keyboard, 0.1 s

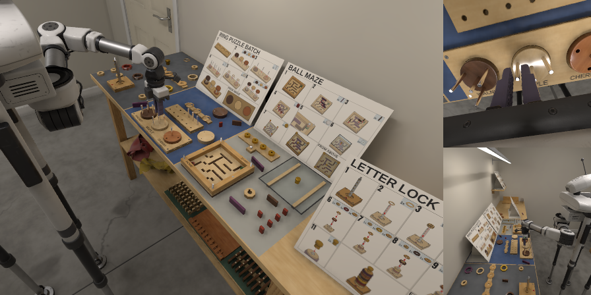R -232 625 931, -2 100 -1, 63 1 -78, 14. Base. Camera 696, 3 66 75, 100 -4 0

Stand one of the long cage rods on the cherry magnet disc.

> z6
